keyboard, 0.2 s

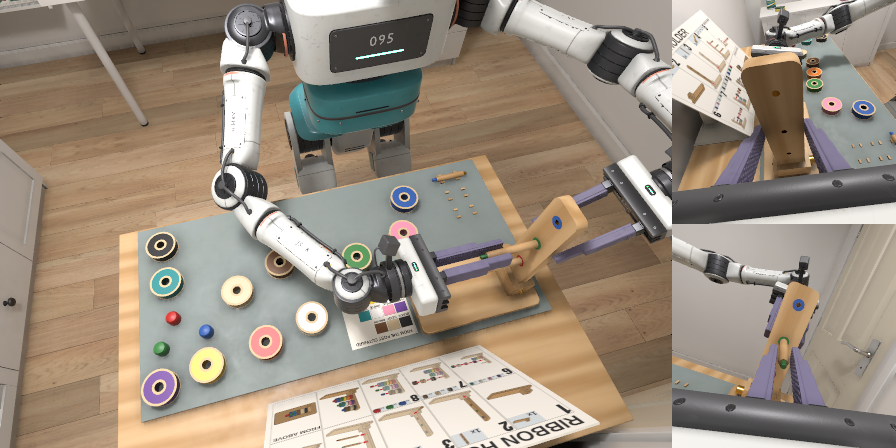R 273 611 279, 97 -2 25, 24 -22 -95, 20. L 363 603 303, -80 57 -21, -25 0 97, 60. Base. Camera 799, -1 88 48, 100 1 0

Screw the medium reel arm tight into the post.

R> k24 e1 l6 L> x10
